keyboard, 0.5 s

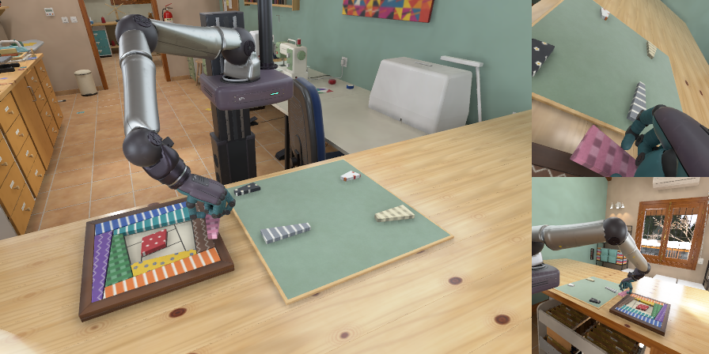R -142 476 608, 1 100 -1, 99 0 15, 17, tips 17 24 107, 17 68 108, 6 45 63, -10 42 56, -22 41 51. Base. Camera 536, -2 51 86, 100 3 0

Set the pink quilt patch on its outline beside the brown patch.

> a52 f13 w2 q9 x15
